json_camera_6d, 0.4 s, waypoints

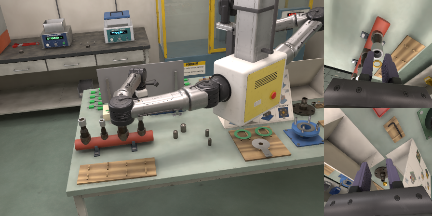R 556 -305 1945, 6 87 50, 35 -48 80, 34. L -108 -14 1656, 6 86 50, 40 44 -81, 20. Base. Camera 1045, -6 -87 -50
{"right": {"position": [0.556, -0.305, 1.945], "rotation": [-0.935, -0.128, 0.330, 0.349, -0.483, 0.803], "gripper": 0.034}, "left": {"position": [-0.108, -0.014, 1.656], "rotation": [0.915, -0.249, 0.319, 0.400, 0.437, -0.806], "gripper": 0.020}, "base": [0.000, 0.000, 0.000]}

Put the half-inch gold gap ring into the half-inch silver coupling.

{"right": {"position": [0.556, -0.305, 1.945], "rotation": [-0.935, -0.129, 0.329, 0.349, -0.482, 0.804], "gripper": 0.034}, "left": {"position": [-0.107, 0.003, 1.666], "rotation": [0.914, -0.250, 0.319, 0.401, 0.437, -0.805], "gripper": 0.016}, "base": [0.000, 0.000, 0.000]}
